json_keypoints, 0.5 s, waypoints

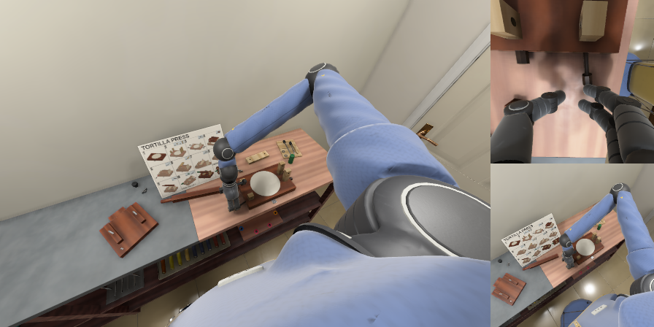R 519 -179 916, 0 3 -100, -99 12 0, 26, tips 0 -23 176, 15 29 179, -15 22 178. Base. Head -30 49. Camera 124 -37 1700, 57 -33 -75, -50 -87 0
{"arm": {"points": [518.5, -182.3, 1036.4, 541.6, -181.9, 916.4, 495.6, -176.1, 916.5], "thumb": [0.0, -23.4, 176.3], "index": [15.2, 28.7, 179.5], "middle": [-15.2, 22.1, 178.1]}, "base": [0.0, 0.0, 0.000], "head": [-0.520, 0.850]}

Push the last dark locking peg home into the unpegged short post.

{"arm": {"points": [519.6, -190.2, 1035.3, 539.1, -188.2, 915.2, 499.6, -183.0, 915.5], "thumb": [0.0, -24.4, 176.3], "index": [15.2, 14.0, 175.6], "middle": [-15.2, 23.1, 178.1]}, "base": [0.0, -0.6, -0.002]}
